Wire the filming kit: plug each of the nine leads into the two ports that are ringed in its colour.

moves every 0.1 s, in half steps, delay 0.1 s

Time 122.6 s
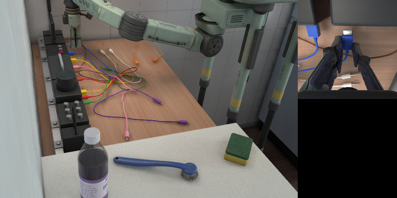C534 R424663597501600500467501594018e492614539

hold
hold
hold
hold
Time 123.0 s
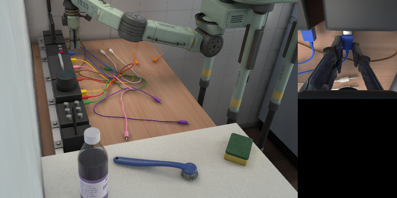C534 R423664597500600500467500594018e492615539

hold
R501498498
hold
hold
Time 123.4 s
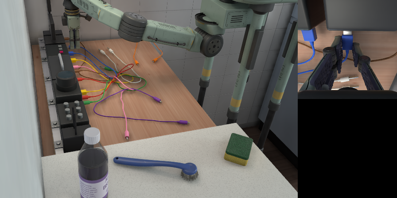C534 R423664597500600500467500594018e492615539

hold
hold
hold
R498500499
R494500500500498500500
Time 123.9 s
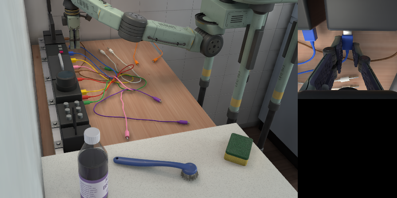C534 R423664597500600500467500594018e492615539

R490500499
R491500497
R491500497
R489500496
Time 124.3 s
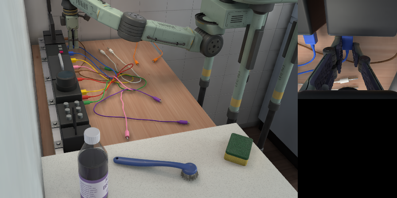C534 R421664596500600500466500594018e491615540

R489500496499500502500
R487500495
R486500493499500504500
R482500491498500506500
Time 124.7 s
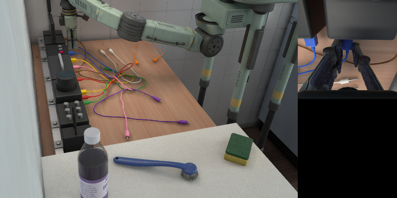C534 R420664596501600500466501594018e491616541

R478500490
R477500488499498508500
R475500487499498510500
R476500485
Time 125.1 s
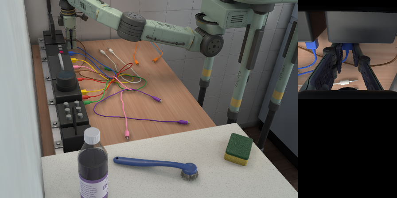C534 R419664595500600500466500594018e490616542

R472500484497500509500
R468500482
R498504499500500500500
hold
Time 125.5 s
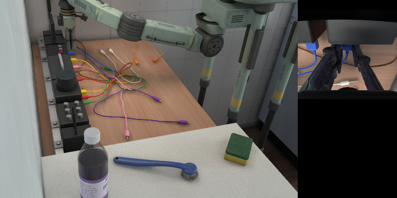C534 R419664595501600500466501594018e490617543

hold
hold
hold
hold
hold
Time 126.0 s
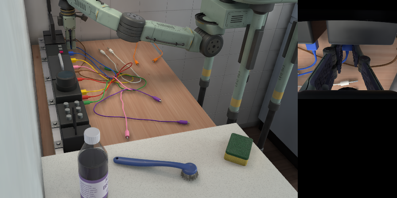C534 R419664595500600500466500594018e490617542

R501504498
hold
hold
R500500500500500500500
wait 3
R502502501500500500510
R504500499500500500508
R511490498
R523476489500500500524
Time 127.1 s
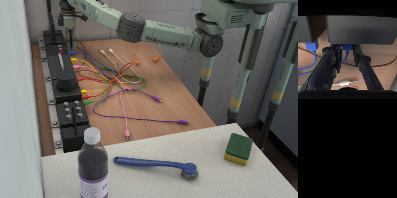C534 R419664595500600500466500594023e490617541

R544474471
R567478449500496500500
R581484433501484498500e557482410
R582494429501470498500e565482411
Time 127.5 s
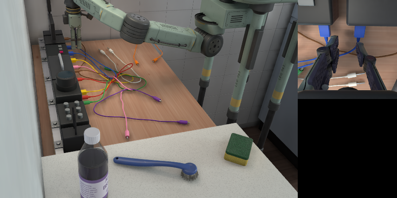C534 R426660592500600500466500594033e495614532

R582502429501454498500e570484416
R581502431501444498500e573486424
R582502429501438498500e580484429
R582502429499434497500e585482434
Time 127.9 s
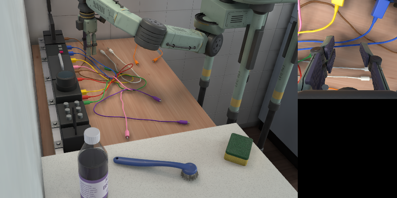C534 R445659575499600500439500580047e510611514

R583500427499432497500e591482439
R582500429501434498500e596482445
R585502428501434498500e602482451
R581502431501436498500e597502453
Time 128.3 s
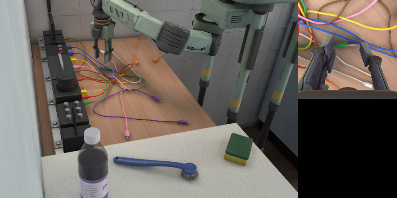C534 R462659560499600500410500543047e530607501

R580502430501436498500e594522455
R583502427501434498500e602516462
R585502428499432497500e611500473
R581500431499436497500e613492485
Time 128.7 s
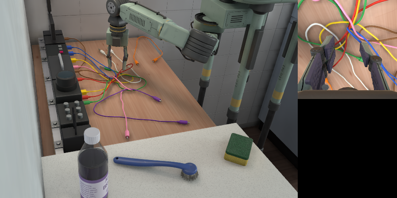C534 R479660545500600500400500497047e551609491

R580502429501434498500e619494493
R580500430501436498500e620492502
R581500431499436497500
R580502430499440497500
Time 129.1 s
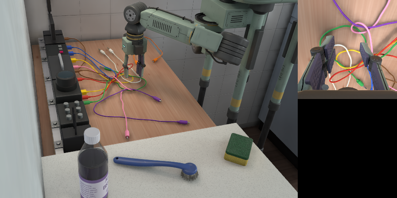C534 R494660532500600500410500456047e577608489

R579502432500450500500e610500526
R571502438500466500500e599496531
R554500455499482497500e569494526
R536500470
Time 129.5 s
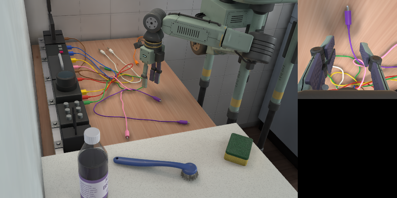C534 R513660517499600500436500423047e600608494

R516500484
R504500495500500500500
hold
hold
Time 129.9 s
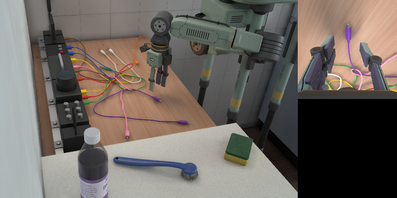C534 R518660512500600500438500421047e606608496

hold
hold
R499502497
hold
hold
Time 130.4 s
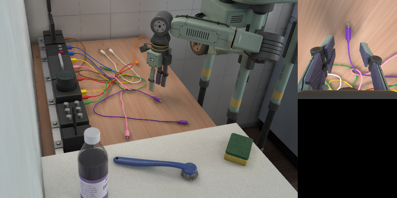C534 R518660512500600500438500421047e606608496

hold
R500514500500500500485
R498530499
R498546499500498500500
R498552499
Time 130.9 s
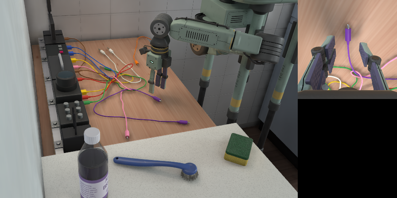C534 R517664512500600500438500421042e606610496

R500544500
R500530500
R500514500
R500504500
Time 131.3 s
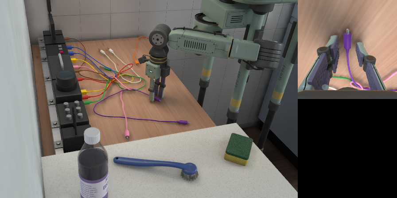C534 R517673512500600500439500421032e606614494

hold
R500500500500500500468
hold
hold
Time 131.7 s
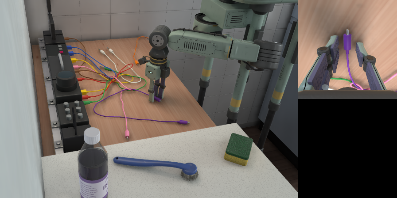C534 R517673512500600500439500421031e606614494

hold
hold
hold
hold
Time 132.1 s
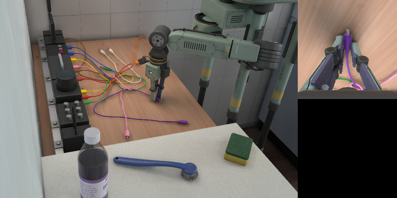C534 R517673512500600500439500421013e606614494

hold
hold
hold
hold
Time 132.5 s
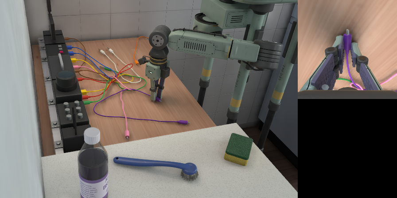C534 R517673512500600500439500421012e606614494

hold
R500484500
R496464501500502500500e496478505
R480444502498516499500
R463440504500534500500
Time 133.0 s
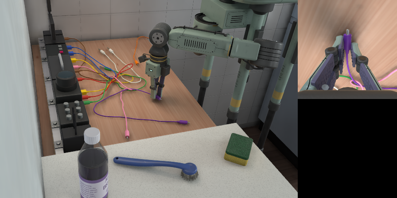C534 R517671512500600500439500421012e605612495

R447450505500554500500
R439468506500568500500
R433486508500574500500
R432496508500574500500e423516479
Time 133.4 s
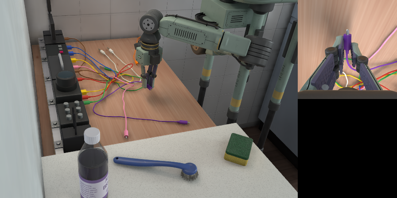C534 R509660513500600500418500442012e593611491

R432500506500574500500e423516484
R432500506499574502500e424518488
R432502506499574502500e427520491
R430502507499576502500
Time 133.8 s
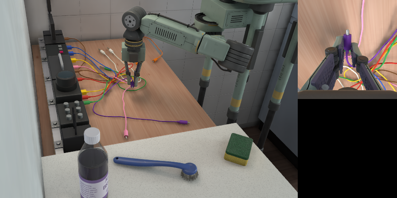C534 R493659514501600500400501499012e577614487

R432500508500572500500e434500502
R432500508500574500500e435484509
R432498508499576502500e437492510
R432500506499574502500e433510508
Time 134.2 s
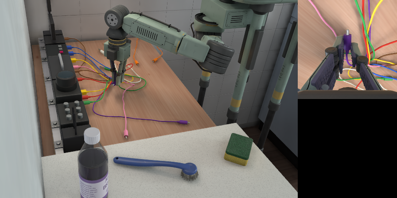C534 R478659516501600500414501551012e561615487

R430502507499574502500e431518510
R428504506499570502500e431514514
R425510508499552502500
R424518505500530500500
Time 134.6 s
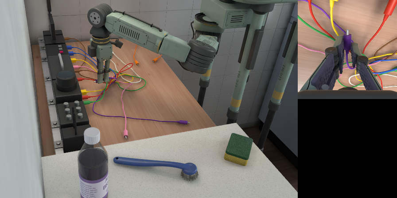C534 R463659518500600500453500588012e546618490

R442522501500514500500
R466520499499504502500
R488512498
hold
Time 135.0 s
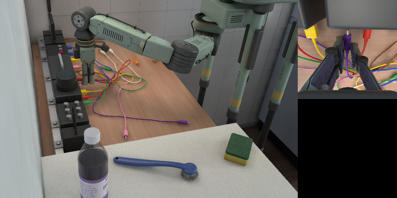C534 R451663518501600500466500594012e535620493

hold
hold
hold
hold
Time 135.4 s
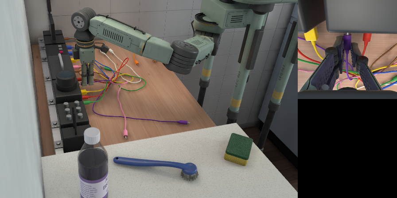C534 R450664518500600500466500594012e535621493

hold
hold
R496500499
R492500497
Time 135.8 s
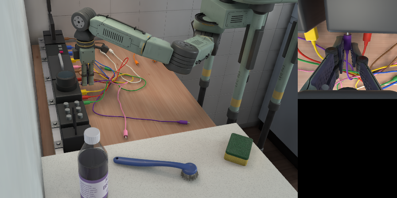C534 R450664518500600500466500594012e535621493

R489500496
R489500496
R491500497
R491500497
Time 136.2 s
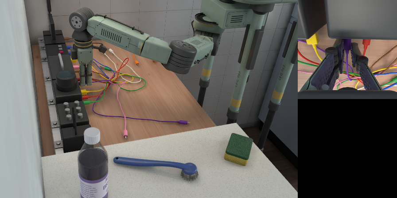C534 R449664517500600500466500594012e534621494

R489500496
R487500495499500504500
R484500492
R482500491498500506500e499494502
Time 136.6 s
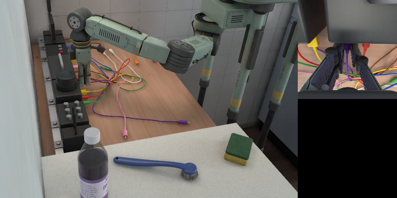C534 R448664517501600500466500594012e532621495

R480500491497498508500
R478500490497498509500
R476500490
R473498486497500509500
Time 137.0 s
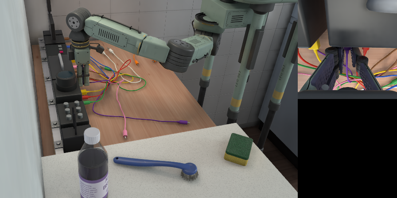C534 R446664516500600500466500594012e532621495

R471498486
R469498485
R498504499500500500500
hold
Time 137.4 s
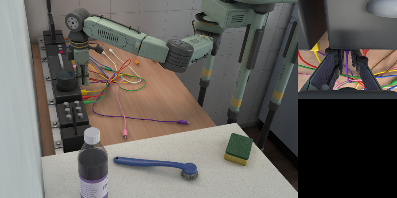C534 R446664516501600500466500594012e531621495

hold
hold
hold
hold
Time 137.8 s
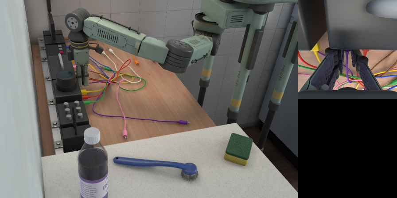C534 R446664516501600500466500594012e531621495

R498502499
R500502500
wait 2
R500502500500500500510
R502500501500500500535
R506486500
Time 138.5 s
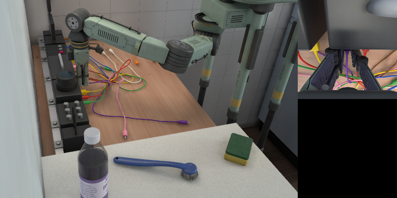C534 R446664516500600500466500594012e531621495

R515470495
R532458482
R552458465500496500500e555472483
R567472449500480500500e581456482
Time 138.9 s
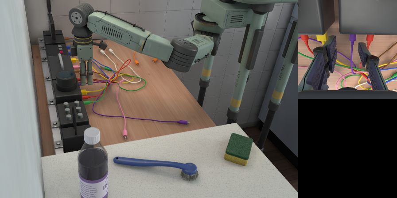C534 R449659515500600500466500594041e534619494

R578488436500464500500e592462479
R574500428500452500500e588484480
R568506422500444500500e578496483
R566508415501440498500e572496489
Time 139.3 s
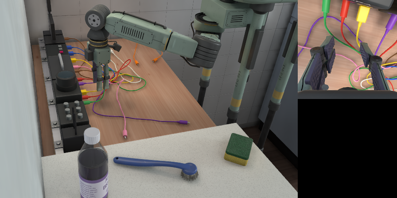C534 R466655500499600499441500581047e552613490

R560510415501440498500e562500492
R556510412500440500500e557502495
R553512410500440500500e552502497
R552512412500440500500e543500498
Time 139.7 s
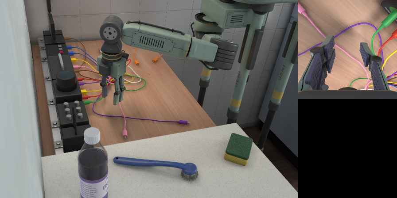C534 R479658482500600500412500548047e566613488

R552510412500442500500e539500499
R551510414500448500500e534502499
R547510421498458499500
R533508442498476499500
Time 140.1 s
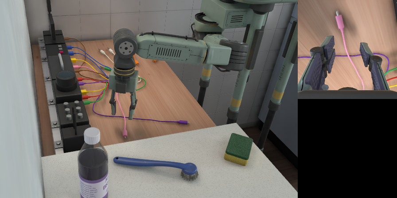C534 R488660465500600501401500513047e575613487

R525506460498488499500
R511504481
hold
hold
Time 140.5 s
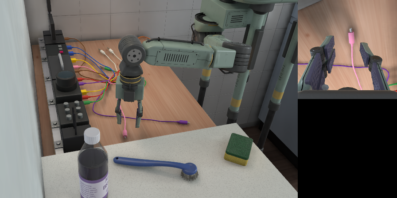C534 R494661456500600500400500501047e578614487

hold
R494512506500496500484
R487526512500492500500
R485544514500486500500e495512496
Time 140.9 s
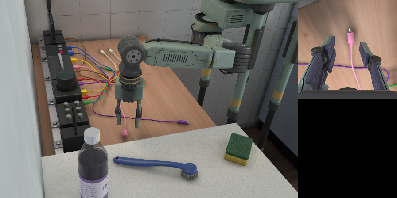C534 R493663457500600500400500499043e577615487

R488552509500484500500e499518496
R495546507e499516496
R499530504
R500512500
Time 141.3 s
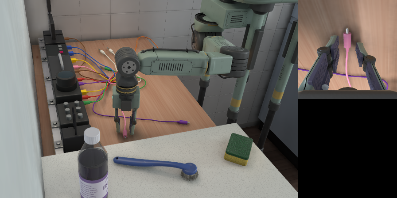C534 R491671459500600500400500491031e577618486

hold
hold
R500500500500500500469
hold
hold
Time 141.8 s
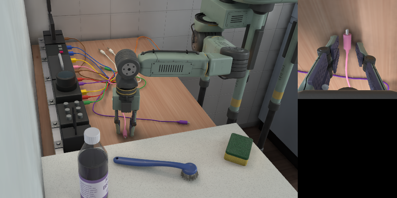C534 R491673459500600500400500491031e577619486

hold
hold
hold
hold
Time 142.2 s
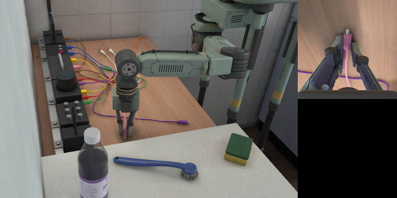C534 R491673459500600500400500491013e577619486

hold
hold
hold
hold
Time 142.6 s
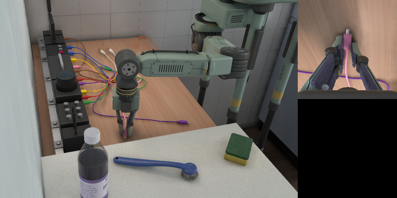C534 R491673459500600500400500491013e577619486

hold
R500482500
R499460502
R493434513500502500500
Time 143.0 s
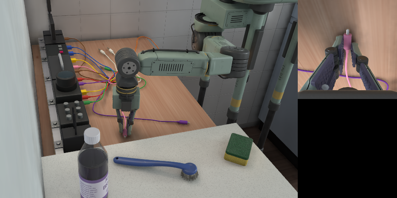C534 R491671459500600500400500491012e577618486

R486424529500504500500e486462510
R474436555500510500500e481462510
R464454579501516498500e478472509
R457480591501522498500e471486505
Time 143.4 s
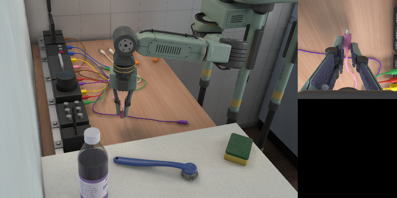C534 R487657467500600499400500496012e574611488

R454494596502526501500e467492503
R455500597502528501500e465496503
R455500599502528501500e459498503
R454500600502528501500e452496504
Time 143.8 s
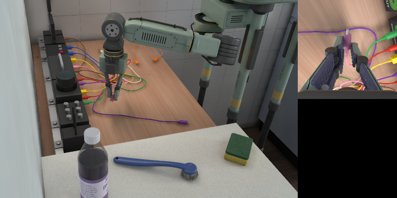C534 R478655487500600500401500515012e568609489

R453500602500530500500e447496507
R454500600500530500500e444496510
R453500598502528501500e440496513
R452500600502528501500e433498517
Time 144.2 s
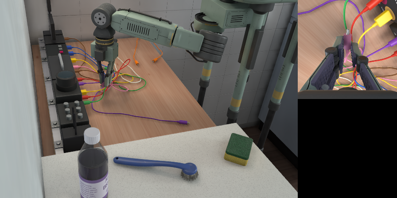C534 R468655509500600499407501536012e557608490

R454500600502528501500e431498520
R455502599500528500500e430498524
R455500597500528500500e429498528
R452500600502530501500e425500533
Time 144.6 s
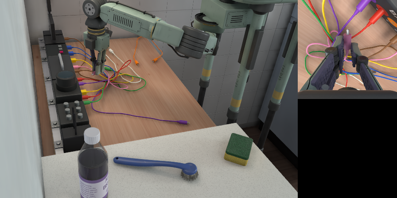C534 R458655530501600500416501555012e542607495

R453500598502528501500e428500536
R453500602501530503500e423500543
R455500599499528502500e427504546
R455500599500528500500e426504555
